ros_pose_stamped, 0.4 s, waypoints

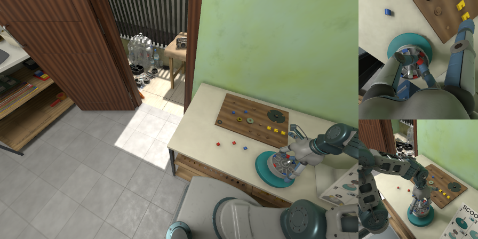R 406 -176 925, 14 1 -99, 3 -100 0, 10, tips 0 -13 158, 114 0 146, 0 15 158, -107 0 150. Base. Camera 5 192 1542, 51 23 -83, 41 -91 0
pose: {position: {x: 0.4057, y: -0.1761, z: 0.9252}, orientation: {x: -0.997, y: -0.016, z: -0.072, w: 0.002}}
gripper: {position: 0.0096}
thumb: {thumb_x: 0.0000, thumb_y: -0.0134, thumb_z: 0.1581}
index: {index_x: 0.1145, index_y: 0.0000, index_z: 0.1463}
middle: {middle_x: 0.0000, middle_y: 0.0152, middle_z: 0.1578}
ring: {ring_x: -0.1074, ring_y: 0.0000, ring_z: 0.1502}
base: {forward: 0.0000, left: 0.0000, turn_left: 0.000}

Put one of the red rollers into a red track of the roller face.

pose: {position: {x: 0.4053, y: -0.1755, z: 0.9228}, orientation: {x: -0.997, y: -0.015, z: -0.072, w: 0.001}}
gripper: {position: 0.0000}
thumb: {thumb_x: 0.0000, thumb_y: -0.0082, thumb_z: 0.1558}
index: {index_x: 0.1135, index_y: 0.0000, index_z: 0.1471}
middle: {middle_x: 0.0000, middle_y: 0.0073, middle_z: 0.1541}
ring: {ring_x: -0.1075, ring_y: 0.0000, ring_z: 0.1501}
